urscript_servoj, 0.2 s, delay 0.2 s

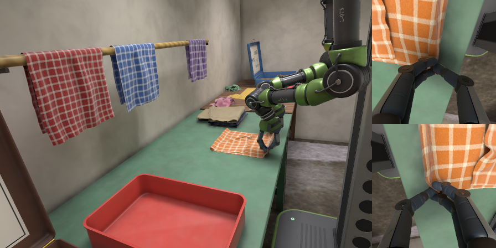R joints -23 -15 94 13 -110 23, 278 -117 37, 11 0 -99, 99 1 11, 0, tips 0 -5 144, 12 5 147, -12 -3 143. L joints -26 -15 94 15 -109 28, 273 103 37, 11 0 -99, -99 -2 -11, 0, tips 0 6 144, 12 -3 146, -12 -2 145. Torso joints 782. Base. Camera 127 1087 521, 46 -82 -33, -89 -46 -10
servoj([-0.4051, -0.2671, 1.6369, 0.2293, -1.9166, 0.4072]) # right
rq_move(255) # right
set_thumb([0.000, -0.005, 0.144]) # right
set_index([0.012, 0.005, 0.147]) # right
set_middle([-0.012, -0.003, 0.143]) # right
servoj([-0.4561, -0.2662, 1.6369, 0.2693, -1.8979, 0.4897]) # left
rq_move(255) # left
set_thumb([0.000, 0.006, 0.144]) # left
set_index([0.012, -0.003, 0.146]) # left
set_middle([-0.012, -0.002, 0.145]) # left
set_torso([0.782])
set_base([0.000, 0.000, 0.0000])

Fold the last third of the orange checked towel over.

servoj([-0.4215, -0.3269, 1.8103, 0.1598, -1.8464, 0.4219]) # right
set_thumb([0.000, 0.022, 0.126]) # right
set_index([0.012, -0.021, 0.133]) # right
set_middle([-0.012, -0.018, 0.133]) # right
servoj([-0.4789, -0.3239, 1.8095, 0.1865, -1.8320, 0.5124]) # left
set_thumb([0.000, -0.020, 0.127]) # left
set_index([0.012, 0.020, 0.133]) # left
set_middle([-0.012, 0.019, 0.132]) # left
set_base([0.000, 0.000, 0.0002])
